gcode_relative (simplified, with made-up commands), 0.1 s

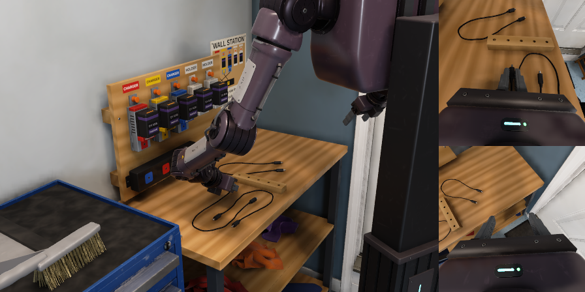R 388 -278 219, 63 -1 -77, 0 -100 1, 74. L 451 176 38, 36 -72 -59, -90 -45 0, 11. Base. Camera -725 763 719, 84 -39 -37, -43 -90 -3

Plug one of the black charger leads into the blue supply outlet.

T2 G91 G1 X2.9 Y8.5 Z3.7 A0.0 B0.1 C3.2 S0.4
